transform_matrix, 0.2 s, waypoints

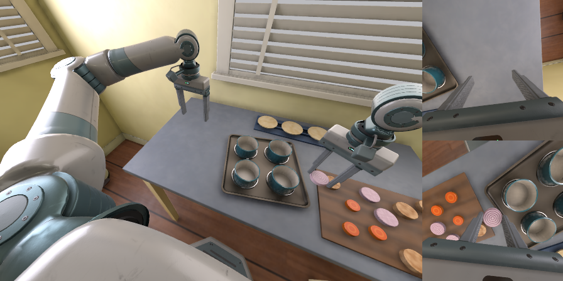R 484 -178 93, 0 0 -100, 47 88 0, 50. L 544 328 127, 0 0 -100, 0 100 0, 103. Base. Camera 126 37 502, 61 31 -73, 45 -89 0
right matrix: -0.884 0.468 0.000 0.484 0.468 0.884 -0.005 -0.178 -0.002 -0.004 -1.000 0.093; gripper: 0.050
left matrix: -1.000 -0.001 0.003 0.544 -0.001 1.000 -0.003 0.328 -0.003 -0.003 -1.000 0.127; gripper: 0.103
base: 0.000 0.000 0.000

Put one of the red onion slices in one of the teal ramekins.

right matrix: -0.884 0.468 0.002 0.500 0.468 0.884 0.000 -0.117 -0.001 0.001 -1.000 0.096
left matrix: -1.000 0.000 0.004 0.544 -0.001 1.000 -0.002 0.328 -0.004 -0.002 -1.000 0.127
